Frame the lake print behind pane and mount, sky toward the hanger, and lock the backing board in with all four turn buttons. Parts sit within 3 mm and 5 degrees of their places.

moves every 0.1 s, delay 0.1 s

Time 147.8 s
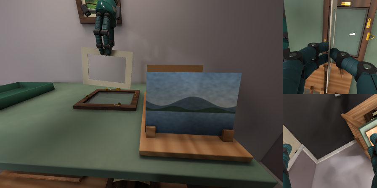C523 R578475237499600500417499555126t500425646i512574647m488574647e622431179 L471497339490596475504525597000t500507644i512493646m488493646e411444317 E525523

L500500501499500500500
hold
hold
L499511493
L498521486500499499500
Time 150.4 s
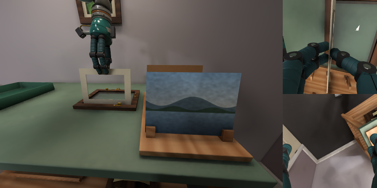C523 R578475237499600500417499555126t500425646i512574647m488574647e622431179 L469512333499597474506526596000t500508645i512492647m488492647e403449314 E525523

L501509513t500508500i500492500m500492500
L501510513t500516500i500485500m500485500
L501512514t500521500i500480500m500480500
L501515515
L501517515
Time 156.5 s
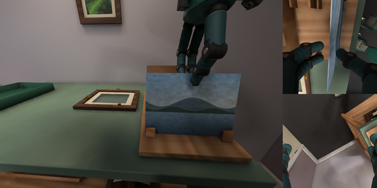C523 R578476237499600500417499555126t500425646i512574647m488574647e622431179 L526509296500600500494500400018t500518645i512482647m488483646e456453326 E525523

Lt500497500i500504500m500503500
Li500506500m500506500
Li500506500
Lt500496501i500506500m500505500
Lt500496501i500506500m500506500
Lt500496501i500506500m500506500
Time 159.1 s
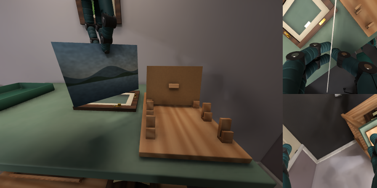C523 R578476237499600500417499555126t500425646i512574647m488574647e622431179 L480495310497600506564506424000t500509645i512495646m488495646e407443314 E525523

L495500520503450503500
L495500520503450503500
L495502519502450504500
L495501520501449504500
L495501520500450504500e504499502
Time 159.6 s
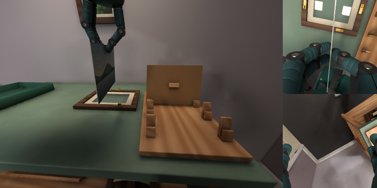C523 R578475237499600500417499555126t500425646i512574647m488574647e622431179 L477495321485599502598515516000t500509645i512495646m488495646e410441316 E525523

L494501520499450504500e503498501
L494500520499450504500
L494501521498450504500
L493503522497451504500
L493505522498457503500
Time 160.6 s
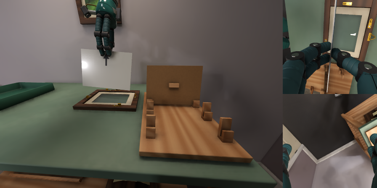C523 R578476237499600500417499555126t500425646i512574647m488574647e622431179 L471498339490596475503526597000t500509645i512495647m488495646e411444317 E525523

L500510494500499500500
L499520489500498500500e493503497
L498522488500498501500e495502498
L499519490
L500515494
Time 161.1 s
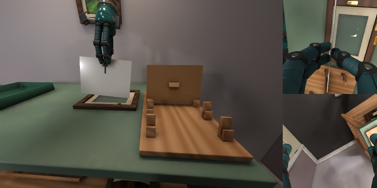C523 R578475237499600500417499555126t500425646i512574647m488574647e622431179 L471505334490596475501526597000t500509645i512495647m488495646e409445316 E525523

L501512497
L502506499
L504502499
L504501500500500499500
L503501500500500498500
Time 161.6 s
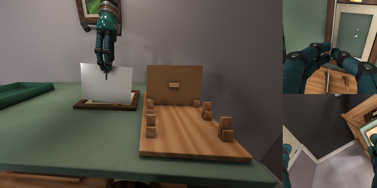C523 R578475237499600500417499555126t500425646i512574647m488574647e622431179 L472509333490596475500526597000t500509645i512495647m488495646e409446316 E525523

L499502500500500497500
L495503499500500495500
L493504498500500495500
L494503497500500496500
L497502498500500497500
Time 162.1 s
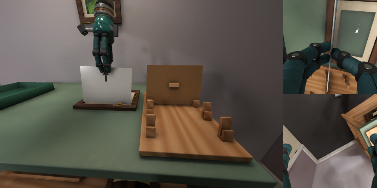C523 R578475237499600500417499555126t500425646i512574647m488574647e622431179 L471511333496597475502526597000t500509645i512495646m488495646e405447315 E525523

hold
hold
hold
L499501501500502500500t500496498i500503499m500503499
L499503502500503500500t500500499i500501500m500501500
L499505505t500502500i500498500m500498500
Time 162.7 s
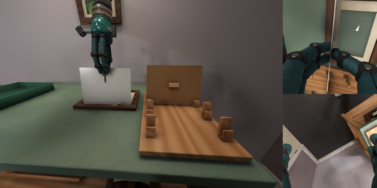C523 R578475237499600500417499555126t500425646i512574647m488574647e622431179 L470511332499597475504525597000t500509645i512495647m488495646e403447313 E525523

L500506509t500503500i500497500m500497500
L500508512t500504500i500496500m500496500
L501509513t500508500i500490500m500491500
L501510513t500515500i500483500m500483500
L501512514t500520500i500477500m500478500
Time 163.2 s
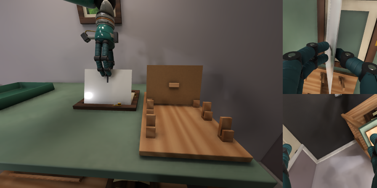C523 R578475237499600500417499555126t500425646i512574647m488574647e622431179 L470515338498597474505526597011t500516645i512489647m488488646e406449315 E525523

L501515514
L501517514
L500519513
L501521512
L501522510
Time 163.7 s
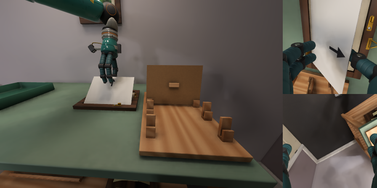C523 R578475237499600500417499555126t500425646i512574647m488574647e622431179 L470523344498597474505526596048t500534645i512468647m488469647e410453318 E525523

L501521508
L500520506
L500517505
L500510506
L500504507
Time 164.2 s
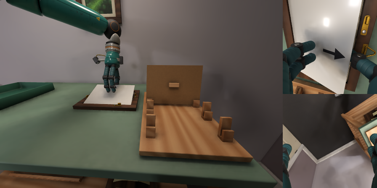C523 R578475237499600500417499555126t500425646i512574647m488574647e622431179 L470534349498597474505526596049t500535645i512468647m488468646e413458320 E525523

L501500507
L501499507
L501498507
L500496507
L500488505t500499500e502493500
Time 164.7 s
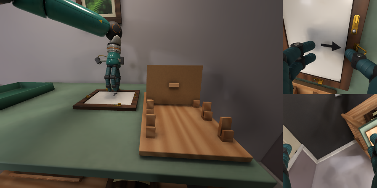C523 R578475237499600500417499555126t500425646i512574647m488574647e622431179 L471535352498597474505526597049t500534645i512468647m488468646e415459321 E525523

L500481504e502490500
L500486503e500493499
Lt500499500
L500500500
hold
L501497499t500496500i500504500m500504500
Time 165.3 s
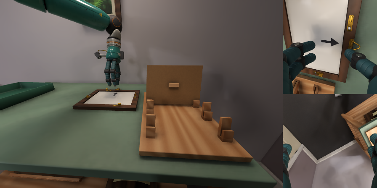C523 R578476237499600500417499555126t500425646i512574647m488574647e622431179 L471529354498597475505525597048t500534645i512468647m488468646e416457321 E525523

L504483498501500501500t500495500i500505500m500505500
L507467497503500502500t500495500i500505500
L509455496504501503500t500495500i500505500m500505500
L510450494504501503500t500497500i500502500m500502500
L513451493505501503500t500494499i500505499m500505499
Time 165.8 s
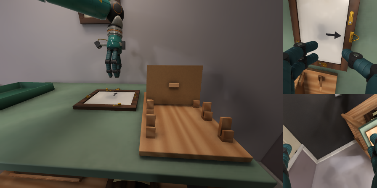C523 R578475237499600500417499555126t500425646i512574647m488574647e622431179 L473517353496597478505522597038t500528645i512473647m488473646e416451321 E525523

L516455492505500503500t500498500i500502500m500501500
L526466489504500504500t500496499i500504499m500504499e520482503
L535479485504501504500t500501500i500499500m500499500e527487505
L543489481504501504500i500499500e533491507
L548495479504500503500t500502501e538493506
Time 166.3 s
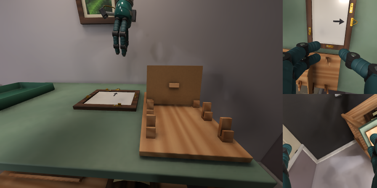C523 R578476237499600500417499555126t500425646i512574647m488574647e622431179 L485496348489599487505513599029t500523645i512477646m488477646e424442321 E525523

L550497478505500503500m500499501
L550497478505501503500
L549498478505501503500
L549497478505500503500
L545497480504500503500
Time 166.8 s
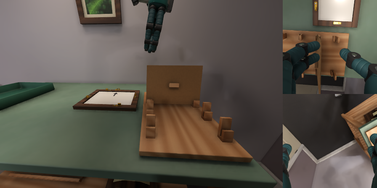C523 R578476237499600500417499555126t500425646i512574647m488574647e622431179 L508494338483598495506506600033t500525646i512476646m488475647e447439323 E525523

L537498483503501502500
L521499490502500501500
L507499497501500500500
hold
hold
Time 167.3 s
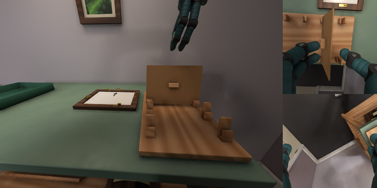C523 R578476237499600500417499555126t500425646i512574647m488574647e622431179 L527493330479598501506500600033t500525646i512476646m488475647e464438321 E525523

L501507501500500495500t500495500i500503501m500505500
L501515502499500491500t500494500i500504501
L500519504499500488500i500505500m500506500
L501520503499500488500t500498499i500502499m500502499
L501520501500500491500t500495499i500505499m500504499
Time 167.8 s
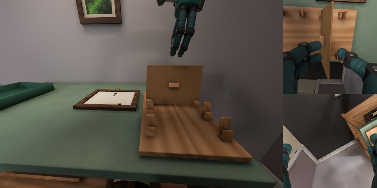C523 R578476237499600500417499555126t500425646i512574647m488574647e622431179 L527498331490600501506500600024t500520646i512479647m488480647e458441323 E525523

L501520499500500494500t500499500i500502500m500501500
L500518498
L500514498e498504501
L500508499
L500502499
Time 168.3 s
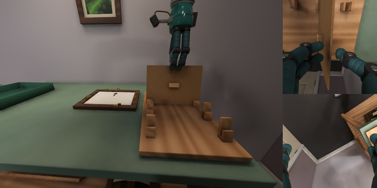C523 R578476237499600500417499555126t500425646i512574647m488574647e622431179 L528508330500600500506500600020t500518645i512482647m488481647e453446325 E525523

hold
hold
Lt500496500i500504500m500504500
Lt500495500i500505500m500505500
Lt500495500i500505500m500505500
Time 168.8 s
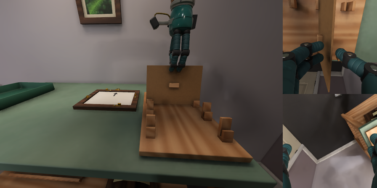C523 R578476237499600500417499555126t500425646i512574647m488574647e622431179 L528509330500600500506500600017t500517646i512483647m488483647e453446325 E525523

Lt500495500i500505500m500505500
Lt500495500i500505500m500505500
Lt500495500i500505500m500505500
Lt500495500i500505500m500505500
Lt500495500i500505500m500505500
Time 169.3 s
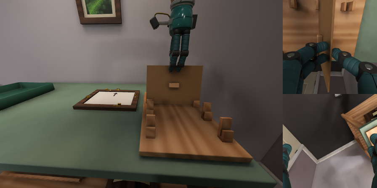C523 R578476237499600500417499555126t500425646i512574647m488574647e622431179 L528509330500600500506500600003t500510646i512490647m488490647e453446325 E525523

Lt500499499i500501499m500501499
Lt500496498i500504498m500503498
L500501500t500493496i500506497m500506497
Lt500491496i500507497m500507497
L500498500
L500489503
L500479506
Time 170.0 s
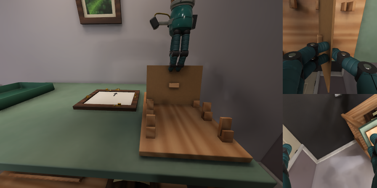C523 R578476237499600500417499555126t500425646i512574647m488574647e622431179 L528509330500600500506500600000t500508645i512491647m488492646e453446325 E525523

L498472507
L494471508
L483477507499500500500
L471486506498500501500
L460493505498500501500
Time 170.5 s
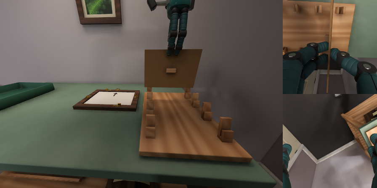C523 R578476237499600500417499555126t500425646i512574647m488574647e622431179 L524496334500600500506500600000t500507645i512491647m488491646e449441324 E525523

L453498504498500501500
L450500503497500501500
L449501503497500501500e455498491
L450501503497500502500
L451501504496499503500
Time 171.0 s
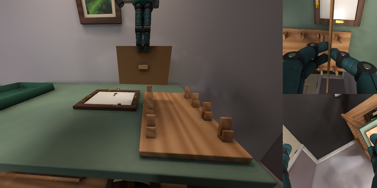C523 R578476237499600500417499555126t500425646i512574647m488574647e622431179 L500495336499600495506505600000t500507645i512491647m488491646e427440321 E525523

L454504504492499503500
L457505505490500504500
L463507505489500505500
L471507504489499505500
L484504502493499503500
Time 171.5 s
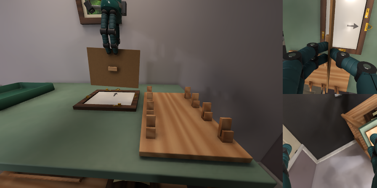C523 R578476237499600500417499555126t500425646i512574647m488574647e622431179 L476497338493598481504519598000t500507645i512491647m488491646e412443317 E525523

L495501501
hold
L500500500500500501500
hold
hold
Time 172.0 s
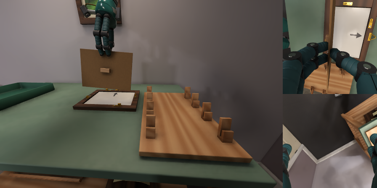C523 R578476237499600500417499555126t500425646i512574647m488574647e622431179 L471498338490596475503525597000t500507645i512491647m488491646e411444316 E525523

L499510496500501500500
L498520491500502500500
L498522490
L499519491
L500516494
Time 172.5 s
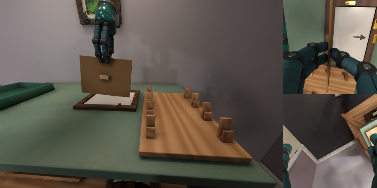C523 R578476237499600500417499555126t500425646i512574647m488574647e622431179 L471504335489596475504526597000t500507645i512491647m488491646e409446316 E525523

L500511497
L502506499
L504502499
L505500499
L503500500500500499500
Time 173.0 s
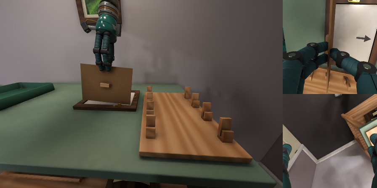C523 R578476237499600500417499555126t500425646i512574647m488574647e622431179 L471510333489596475504526597000t500507645i512491647m488491646e409447317 E525523

L499502500500500497500
L495503499499500495500
L493504498499500495500
L494504497500500495500
L497502498
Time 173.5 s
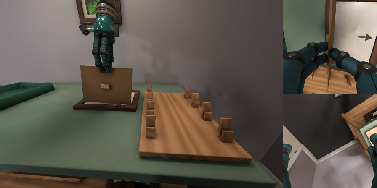C523 R578476237499600500417499555126t500425646i512574647m488574647e622431179 L470511333495596474506526596000t500507645i512491647m488491646e406448315 E525523

hold
hold
L500502501500499500500t500495498i500506498m500505498
L499503501500499499500t500498499i500502499m500502499
L499504503t500501500i500499500m500499500
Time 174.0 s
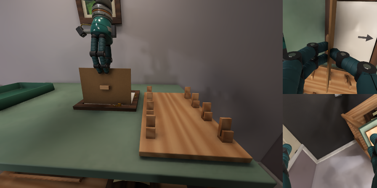C523 R578476237499600500417499555126t500425646i512574647m488574647e622431179 L469512332498597475506525597000t500507645i512491647m488491646e404448314 E525523

L499505505t500502500i500498500m500498500
L500506507t500504500i500496500m500497500
L500506509t500504500i500495500m500496500
L500507509t500513500i500488500m500488500e505501504
L501508509t500520500i500481500m500481500e506499504
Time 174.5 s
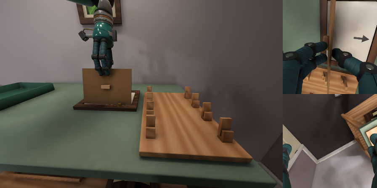C523 R578476237499600500417499555126t500425646i512574647m488574647e622431179 L469514336499597474506526597007t500512645i512487647m488488646e404449314 E525523

L501509510500500500500t500526500i500476500m500475500e507502504
L501510511t500528500i500473500m500472500
L500512510m500480500
L500512509
L500513508t500504500
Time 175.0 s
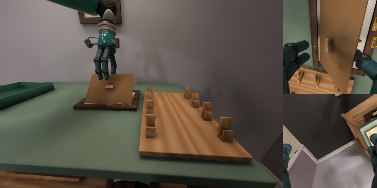C523 R578475237499600500417499555126t500425646i512574647m488574647e622431179 L470520341499597474506526596073t500546645i512456647m488456647e407450316 E525523

L501515506
L501516504
L500516504
L500516504
L500516504
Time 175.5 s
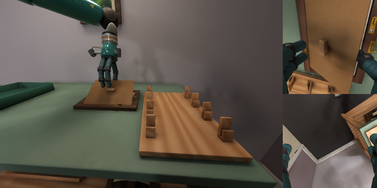C523 R578475237499600500417499555126t500425646i512574647m488574647e622431179 L470528344499597474506526596078t500548645i512453647m488453647e409454318 E525523

L500515504
L500514504
L501508505
L501502506
L501500507
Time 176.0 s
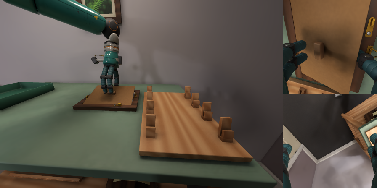C523 R578475237499600500417499555126t500425646i512574647m488574647e622431179 L470534346499597474506526596078t500549645i512453647m488453647e411457319 E525523

L500500507
L500498507t500499500
L500495507
L501488506
L501482504
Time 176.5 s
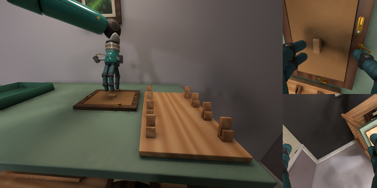C523 R578475237499600500417499555126t500425646i512574647m488574647e622431179 L470533350499597474506526596077t500548645i512453647m488453647e413458320 E525523

L500486502
L500495501
hold
L500500500
L499500500500501500500t500496500i500504500m500504500
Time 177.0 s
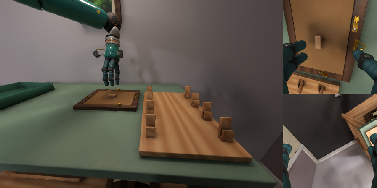C523 R578475237499600500417499555126t500425646i512574647m488574647e622431179 L470528351499597474506526597077t500548645i512453647m488453647e413456320 E525523

L498501502501510499500t500488500i500512500m500512500
L496502504502521498500t500489500
L495502505502527498500t500489500i500512500m500512500
L494502506502530498500t500489500i500512500m500512500
L494502506503531498500t500488500i500512500m500512500e501496500
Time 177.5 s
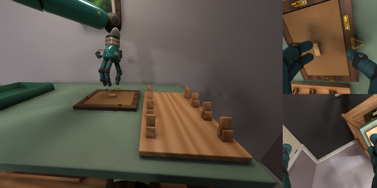C523 R578475237499600500417499555126t500425646i512574647m488574647e622431179 L468529353494597478536523590053t500535645i512466647m488466647e414457320 E525523

L494503505503531498500t500488500i500512500m500512500
L494502506502531497500t500488500i500512500m500513500
L494502506501531497500t500497499i500502499m500503499
L494502506501531497500t500494498i500505498m500505498
L493503506500531497500t500499500i500501500m500501500
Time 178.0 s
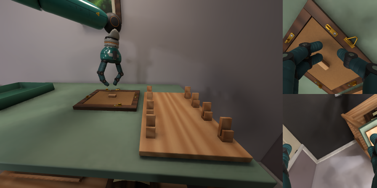C523 R578476237499600500417499555126t500425646i512574647m488574647e622431179 L465530357489598487581517556024t500521645i512480646m488480646e413456320 E525523

L493502506500531497500t500496500i500504500m500504500
L494502506500531496500t500494499i500505499m500505499
L495502505500529497500t500499500i500502500m500502500
L495502505500525497500t500499500m500501500
L497501503500515498500t500497500i500502500m500502500
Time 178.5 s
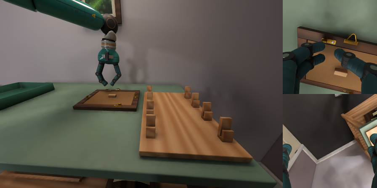C523 R578476237499600500417499555126t500425646i512574647m488574647e622431179 L462531360489599493599511504015t500516644i512484646m488484646e410457319 E525523

Lt500501500i500499500m500499500
Lt500497499i500502499m500502499
L500500500t500502501i500500501m500499501
L500502500
L500510500
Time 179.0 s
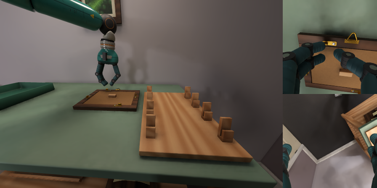C523 R578476237499600500417499555126t500425646i512574647m488574647e622431179 L461532360490599494599510496014t500515645i512484646m488485646e409457318 E525523

L500519500
L500521500500499500500
L501518500500496500500
L501513498500485500500t500502501e502502501
L499512497499473501500
